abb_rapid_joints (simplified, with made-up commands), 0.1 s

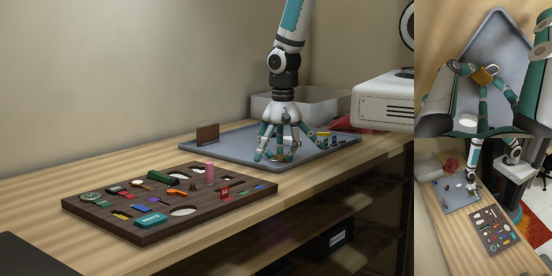R joints 14 33 129 0 18 11, 434 -92 803, 0 0 -100, 91 -41 0, 43, tips 0 -29 147, 113 -37 129, 17 24 147, -17 24 147, -113 -37 129. Torso joints 680. Base. Camera -108 1140 1179, 52 -82 -24, -85 -53 -1
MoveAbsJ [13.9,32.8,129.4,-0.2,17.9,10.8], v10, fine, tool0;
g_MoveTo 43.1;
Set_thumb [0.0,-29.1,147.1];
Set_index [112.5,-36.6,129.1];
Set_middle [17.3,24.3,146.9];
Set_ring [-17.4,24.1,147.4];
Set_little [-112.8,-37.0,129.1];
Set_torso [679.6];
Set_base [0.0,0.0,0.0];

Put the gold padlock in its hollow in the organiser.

g_MoveTo 25.5;
Set_thumb [0.0,-18.8,143.8];
Set_index [112.3,-36.6,129.3];
Set_middle [11.1,14.5,144.5];
Set_ring [-10.9,13.6,143.6];
Set_little [-112.7,-37.0,129.2];
